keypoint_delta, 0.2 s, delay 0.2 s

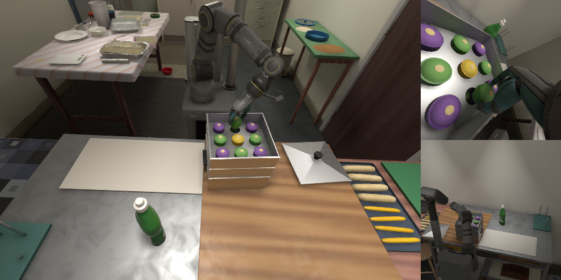R 115 466 543, -10 98 14, -84 0 -55, 27, tips 13 11 104, 13 64 105, 5 37 54. Base. Camera 1554, 3 73 68, 100 -4 0

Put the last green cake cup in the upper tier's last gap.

R501525498487499492512499508t500507499i501493499m500500500 B500500500
